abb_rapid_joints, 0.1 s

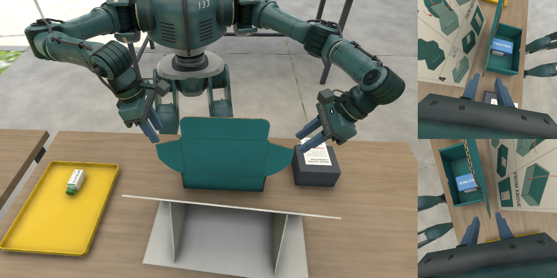R joints 101 30 -89 79 106 -85 -31, 539 -97 249, 4 26 -96, 99 -15 0, 35. L joints 89 35 -71 41 111 -102 -87, 593 269 228, -9 -56 -83, -99 16 1, 35. Torso joints 355. Base. Camera 1037 6 731, -69 4 -72, 9 100 -3
T_ROB_R: MoveAbsJ [101.1,29.7,-89.0,78.7,106.2,-85.1,-31.1], vmax, fine, tool0;
T_ROB_R: g_MoveTo 35.4;
T_ROB_L: MoveAbsJ [88.5,34.6,-71.3,40.8,110.6,-101.6,-87.4], vmax, fine, tool0;
T_ROB_L: g_MoveTo 34.7;
Set_torso [354.7];
Set_base [0.0,0.0,0.0];

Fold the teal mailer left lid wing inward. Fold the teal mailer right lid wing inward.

T_ROB_L: MoveAbsJ [88.4,34.7,-71.3,40.8,110.5,-101.4,-87.3], vmax, fine, tool0;
Set_base [0.1,0.0,0.0];
